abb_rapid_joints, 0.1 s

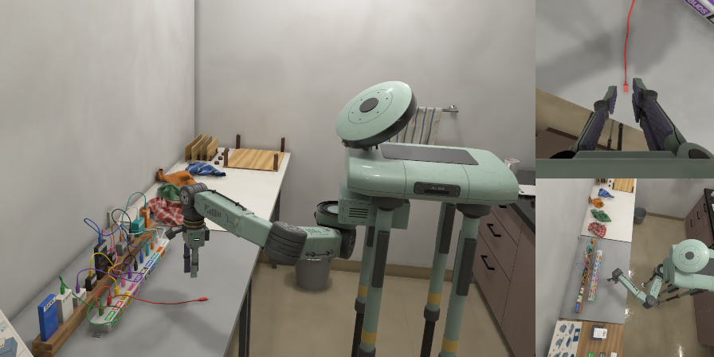R joints -72 108 80 111 -109 -92 112, 662 107 939, 2 1 -100, 46 -89 0, 25. Torso joints 618. Base. Camera 281 1556 1734, 10 -94 -31, -99 -12 4
MoveAbsJ [-72.2,108.0,79.6,110.7,-109.3,-92.4,111.7], vmax, fine, tool0;
g_MoveTo 24.9;
Set_torso [618.2];
Set_base [0.0,0.0,0.0];

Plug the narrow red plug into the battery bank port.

MoveAbsJ [-71.0,106.3,80.9,108.6,-113.9,-94.8,109.6], vmax, fine, tool0;
